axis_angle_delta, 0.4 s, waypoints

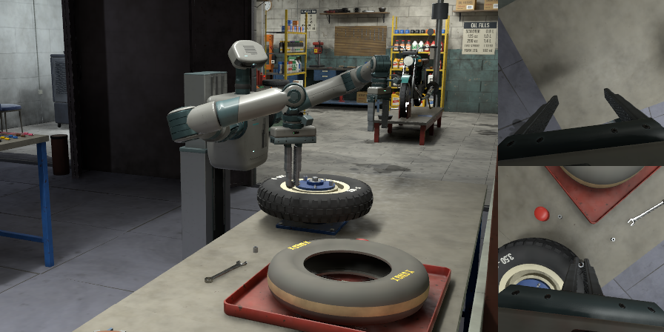R 480 -573 949, 0 -1 -100, -77 -64 0, 12. L 554 258 1015, 0 -1 -100, -24 -97 1, 114. Base. Camera 1076 -2225 1354, -40 89 -20, 91 41 0

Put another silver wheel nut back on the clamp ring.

right position: 1.5 11.8 -0.1; rotation: 0.00 0.00 1.00 24.4; gripper: 0.0
left position: 0.0 0.0 0.0
base: 0.0 0.0 0.0
